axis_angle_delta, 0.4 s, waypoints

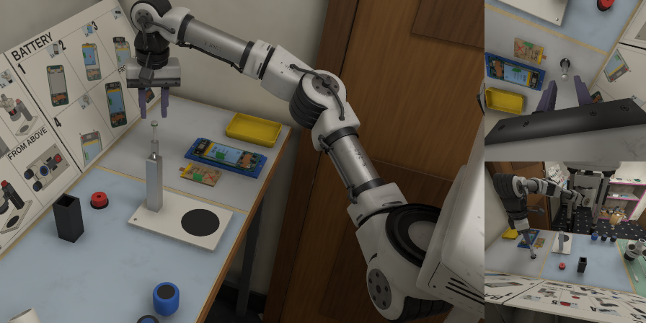R 854 -150 1006, 0 0 -100, 72 69 0, 34. Base. Camera 281 561 1577, 34 -72 -61, -86 -50 10

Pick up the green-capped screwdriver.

position: 0.0 0.0 -5.1
base: 0.0 0.0 0.0
